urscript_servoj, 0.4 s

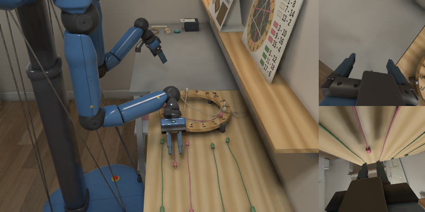R joints -16 -8 108 -52 -111 -82, 361 -304 825, -5 -78 -63, 99 -9 4, 28. L joints 34 -10 134 4 -97 -11, 388 403 903, 42 20 -89, 37 -93 -3, 94. Torso joints 651. Base. Camera 215 -1175 1578, 9 84 -53, 99 -12 -2
servoj([-0.2828, -0.1477, 1.8809, -0.9031, -1.9374, -1.4247]) # right
rq_move(179) # right
servoj([0.5937, -0.1701, 2.3443, 0.0744, -1.6956, -0.1979]) # left
rq_move(0) # left
set_torso([0.651])
set_base([0.000, 0.000, 0.0000])

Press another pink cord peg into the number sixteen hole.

servoj([-0.2875, -0.1288, 1.8253, -0.9194, -1.9495, -1.4362]) # right
servoj([0.5929, -0.1694, 2.3430, 0.0737, -1.6954, -0.1974]) # left
set_base([0.000, 0.000, 0.0003])
